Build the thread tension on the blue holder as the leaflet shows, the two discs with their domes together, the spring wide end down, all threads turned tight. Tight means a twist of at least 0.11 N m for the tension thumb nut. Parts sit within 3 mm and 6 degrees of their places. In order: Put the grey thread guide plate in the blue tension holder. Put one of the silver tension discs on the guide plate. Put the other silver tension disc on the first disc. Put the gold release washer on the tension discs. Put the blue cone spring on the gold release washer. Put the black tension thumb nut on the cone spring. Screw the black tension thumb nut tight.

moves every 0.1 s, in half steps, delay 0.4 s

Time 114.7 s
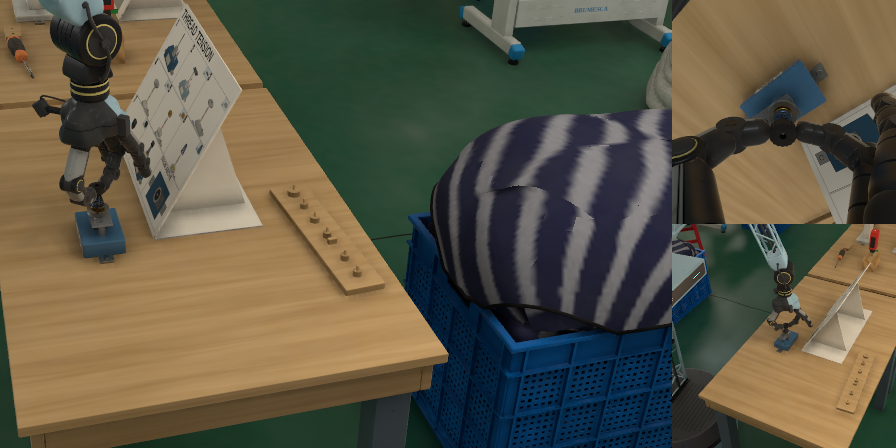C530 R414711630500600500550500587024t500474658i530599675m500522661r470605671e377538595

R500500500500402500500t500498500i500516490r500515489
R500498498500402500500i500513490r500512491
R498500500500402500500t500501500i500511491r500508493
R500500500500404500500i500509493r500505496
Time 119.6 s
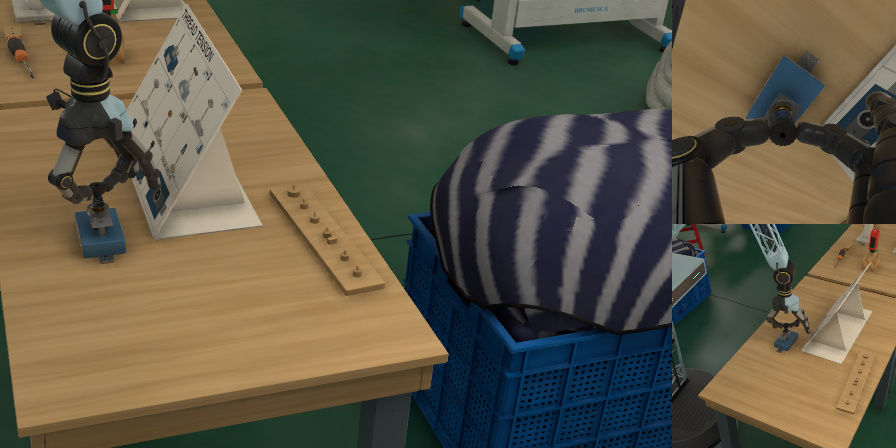C530 R415711630500600500564500576025t500474657i530595677m500522659r470595676e376538597

Rr500514489
R500496500i500509493m500501500r500511492
R500480500t500497500i500504496m500504500r500507495
R500460500t500496500r500503497
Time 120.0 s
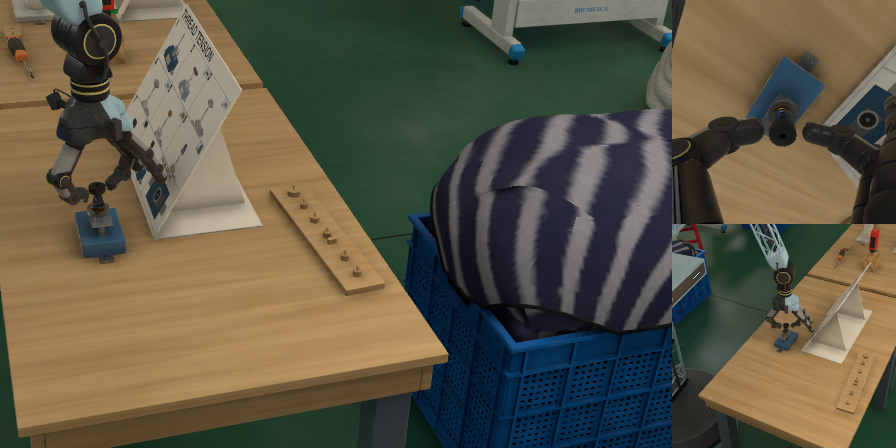C530 R415711630500600500564500577039t500468658i530615665m500529660r470613666e376538597

R498438498i500503497
R500424500i500503497r500501499
R500416500i500503497r500505496e452454465
R500418500i500503497r500505496e452458467
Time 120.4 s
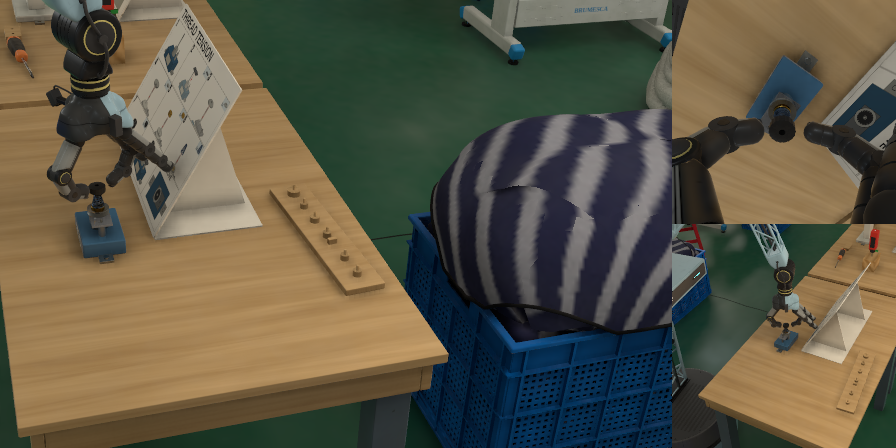C530 R415707630500600500564500577042t500467658i530621660m500532660r470624657e374536595

R498432500i500503497r500502498e461466471
R500450498i500503497e474476478
R502474498r500500499e488488487
Ri500503497r500503497e497498497
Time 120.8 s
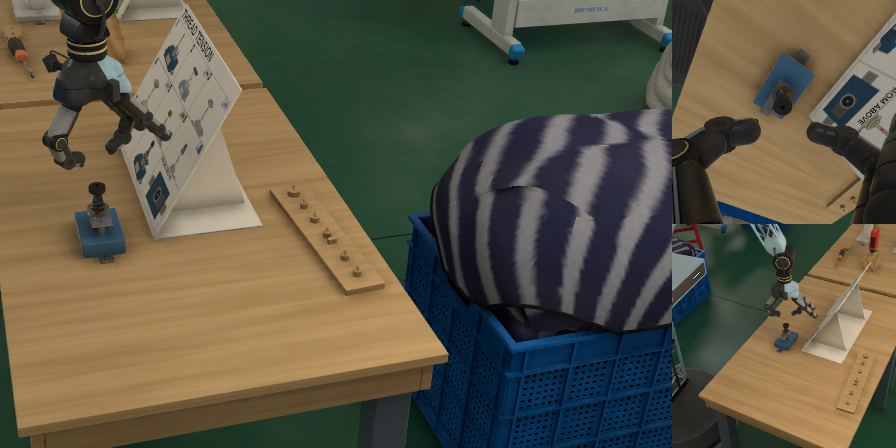C530 R415693630501600500564500577045t500465658i530620661m500533660r470624658e367528589

R500500500i500503497
Ri500503497
hold
Ri500505496
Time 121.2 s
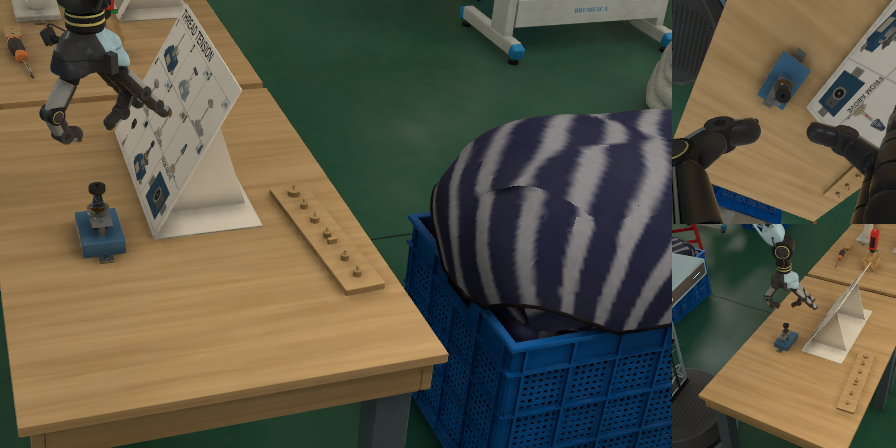C530 R415684630500600500564500577046t500465658i530618663m500533660r470621660e361523584

Ri500506495
hold
Ri500505496
Ri500505496
Ri500505496
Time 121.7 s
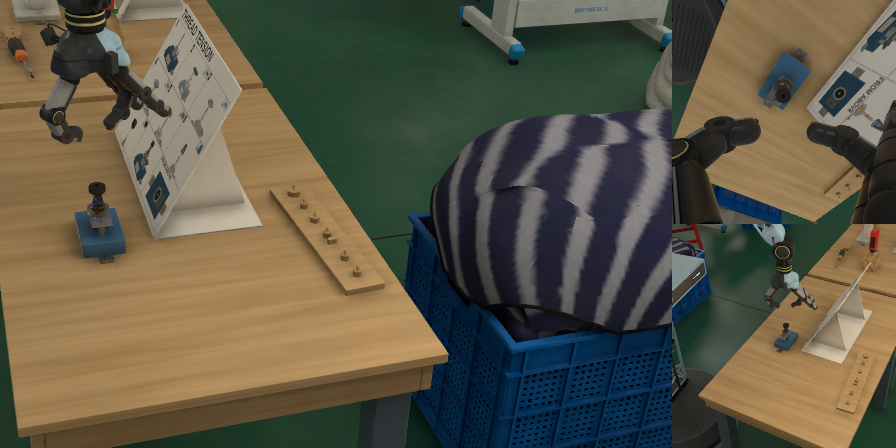C530 R415684630500600500564500577046t500465658i530616665m500533660r470623659e361523584

Ri500503497
hold
hold
hold
